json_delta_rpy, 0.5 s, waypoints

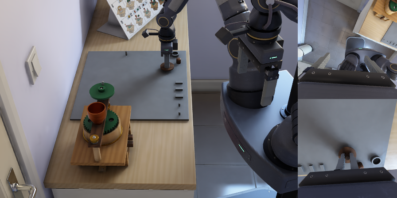R 252 -525 37, 0 0 -100, -29 -96 0, 15. L 267 219 493, 0 0 -100, 0 -100 0, 110. Base. Camera 653 864 1070, -17 -74 -65, -97 25 -4

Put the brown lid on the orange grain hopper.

{"right": {"position": {"x": 92.6, "y": 110.9, "z": 120.5}, "rotation": {"roll": -0.1, "pitch": -0.1, "yaw": 0.0}, "grip": 0.00}, "left": {"position": {"x": -0.2, "y": 0.5, "z": 0.0}, "rotation": {"roll": -0.1, "pitch": -0.1, "yaw": 0.0}}, "base": {"forward": -0.1, "left": -0.1, "turn_left": 0.0}}
